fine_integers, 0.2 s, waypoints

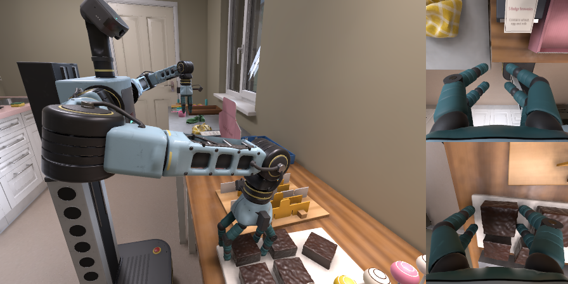R 408 -470 38, -16 -1 -99, 99 5 -16, 71, tips 19 -44 131, 19 44 131, -19 44 131, -19 -44 131. L 357 304 201, 0 0 -100, 0 -100 0, 28, tips 19 22 131, 19 -22 131, -19 -22 131, -19 22 131. Base. Camera 263 -785 420, 21 91 -35, 98 -22 1
40768,-47003,3775,-20861,-21969,1802,7137,1858,-4371,13109,1857,4386,13127,-1857,4389,13126,-1857,-4388,13125,35685,30397,20113,-31407,-6,29,2764,1858,2192,13109,1857,-2191,13110,-1857,-2192,13110,-1857,2168,13124,0,0,0

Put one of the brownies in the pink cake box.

40721,-47011,3492,-20866,-21987,1780,7138,1858,-4420,13075,1857,4378,13071,-1857,4380,13070,-1857,-4381,13070,35655,30428,20114,-31414,-7,35,2763,1858,2219,13141,1857,-2185,13138,-1857,-2185,13138,-1857,2205,13132,-3,11,0
